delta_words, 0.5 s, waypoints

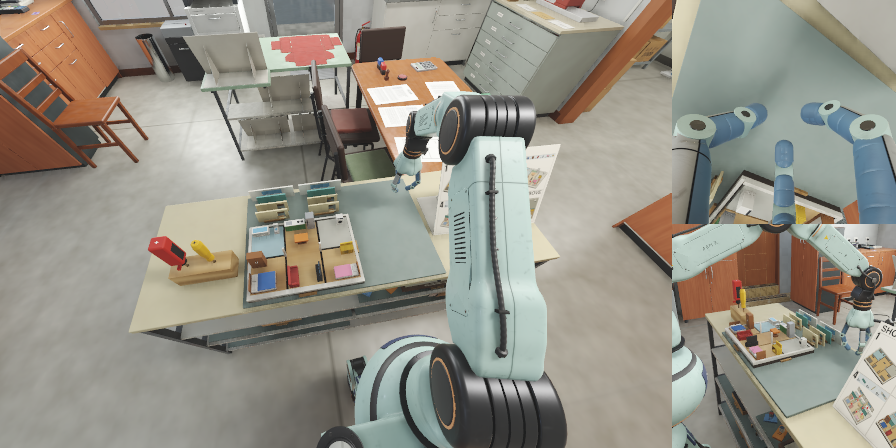R 245 651 613, -1 100 0, 22 0 -98, 35, tips 0 -25 147, 22 12 146, -22 13 147. Base. Camera 774, 0 83 56, 100 0 0

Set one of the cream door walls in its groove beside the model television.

R right 4 down 21 away 3 cw 3 tipright 1t500500500i500500500m500500500 B500500500
